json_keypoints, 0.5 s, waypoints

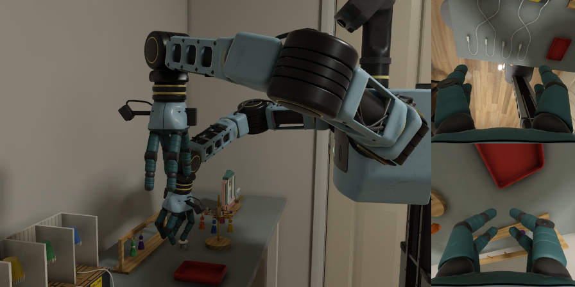R 536 -121 884, 16 -11 -98, 54 84 -1, 20, tips 19 -18 131, 19 18 131, -19 18 131, -19 -18 131. L 453 254 1131, 0 0 -100, 0 -100 0, 112, tips 19 66 131, 19 -66 131, -19 -66 131, -19 66 131. Base. Camera 267 1004 1290, 14 -98 -13, -99 -14 1
{"right": {"points": [515.9, -107.2, 1001.7, 524.8, -137.7, 884.3, 546.5, -104.3, 884.0], "thumb": [18.6, -18.0, 131.1], "index": [18.6, 18.1, 131.1], "middle": [-18.6, 18.2, 131.3], "ring": [-18.6, -18.1, 131.3]}, "left": {"points": [453.1, 254.5, 1251.0, 453.0, 188.6, 1131.0, 453.0, 320.3, 1131.0], "thumb": [18.6, 66.1, 131.0], "index": [18.6, -66.1, 131.0], "middle": [-18.6, -66.1, 131.0], "ring": [-18.6, 66.1, 131.0]}, "base": [0.0, 0.0, 0.000]}

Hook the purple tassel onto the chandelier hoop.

{"right": {"points": [581.9, -113.1, 987.8, 603.8, -136.3, 870.4, 608.8, -97.1, 870.3], "thumb": [18.6, -17.7, 131.1], "index": [18.6, 18.4, 131.1], "middle": [-18.6, 18.1, 131.3]}, "left": {"points": [453.3, 254.9, 1250.6, 453.3, 189.0, 1130.6, 453.2, 320.7, 1130.6]}, "base": [0.0, 0.1, 0.000]}
